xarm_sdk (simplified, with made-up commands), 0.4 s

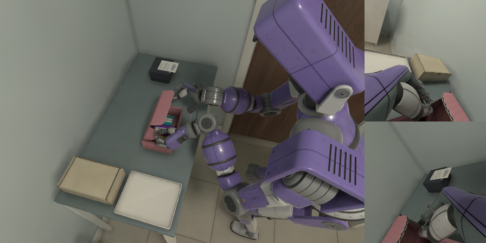R 594 -103 874, 75 48 -46, 44 -87 -20, 0, tips 15 38 125, 22 51 125, 4 53 125, -13 50 122. L 557 93 873, 87 -17 -46, -8 -98 20, 0, tips 16 -39 125, 22 -52 125, 5 -53 125, -12 -50 123. Base. Camera 269 489 1670, 23 -51 -83, -91 -41 -1
right.set_servo_cartesian([594.2, -103.2, 874.2, -156.4, -60.1, 6.2])
right.set_gripper_position(0)
right.move_thumb(15.2, 38.2, 124.6)
right.move_index(22.2, 51.0, 125.5)
right.move_middle(4.3, 53.1, 124.5)
right.move_ring(-12.7, 50.3, 122.0)
left.set_servo_cartesian([556.7, 92.9, 873.1, 156.6, -60.0, 15.7])
left.set_gripper_position(0)
left.move_thumb(15.6, -38.5, 124.8)
left.move_index(22.1, -51.7, 125.0)
left.move_middle(4.8, -53.2, 124.9)
left.move_ring(-12.2, -50.4, 122.6)
base.move(0.0, 0.0, 0.0)

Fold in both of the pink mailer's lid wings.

right.set_servo_cartesian([575.6, -106.3, 843.7, -159.2, -72.5, 9.9])
right.move_thumb(17.8, 60.9, 114.9)
right.move_index(19.7, 40.2, 120.3)
right.move_middle(4.4, 50.4, 123.3)
right.move_ring(-11.7, 45.1, 118.9)
left.set_servo_cartesian([537.5, 88.6, 841.6, 158.4, -72.3, 12.5])
left.move_thumb(17.1, -60.7, 115.7)
left.move_index(20.1, -42.7, 121.0)
left.move_middle(4.8, -49.4, 123.2)
left.move_ring(-11.2, -44.2, 118.6)
base.move(0.1, 0.0, 0.0)
